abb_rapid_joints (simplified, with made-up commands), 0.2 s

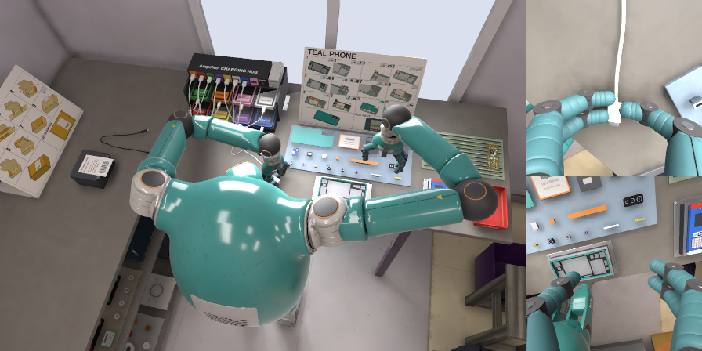R joints 83 102 -77 126 -78 79 -38, 329 -371 194, -1 0 -100, -19 -98 0, 85, tips 0 -51 146, 12 50 147, -12 50 147. L joints 73 26 -80 108 -113 85 58, 308 -18 4, -1 -2 -100, 77 -63 0, 7, tips 0 14 128, 12 -7 130, -12 -13 130. Torso joints 486. Base. Camera -357 -240 1348, 44 18 -88, 21 -97 -9
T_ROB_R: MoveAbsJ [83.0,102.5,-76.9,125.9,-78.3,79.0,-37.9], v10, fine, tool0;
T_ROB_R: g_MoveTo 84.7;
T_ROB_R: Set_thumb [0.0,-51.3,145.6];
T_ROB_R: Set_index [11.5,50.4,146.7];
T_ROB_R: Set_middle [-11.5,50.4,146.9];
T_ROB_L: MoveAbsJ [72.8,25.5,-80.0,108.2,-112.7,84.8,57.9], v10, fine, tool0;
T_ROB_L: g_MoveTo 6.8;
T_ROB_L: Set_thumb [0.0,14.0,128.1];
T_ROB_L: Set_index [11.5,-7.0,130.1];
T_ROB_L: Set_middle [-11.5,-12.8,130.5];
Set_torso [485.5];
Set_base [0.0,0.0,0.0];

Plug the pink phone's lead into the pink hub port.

T_ROB_R: g_MoveTo 83.9;
T_ROB_R: Set_thumb [0.0,-51.2,145.0];
T_ROB_R: Set_index [11.5,50.1,146.8];
T_ROB_R: Set_middle [-11.5,50.1,147.0];
T_ROB_L: MoveAbsJ [73.7,25.9,-79.0,109.2,-111.5,85.8,58.3], v80, fine, tool0;
T_ROB_L: g_MoveTo 0.0;
T_ROB_L: Set_thumb [0.0,2.1,122.1];
T_ROB_L: Set_index [11.5,3.0,125.0];
T_ROB_L: Set_middle [-11.5,-2.8,125.5];
Set_base [0.1,0.0,0.0];
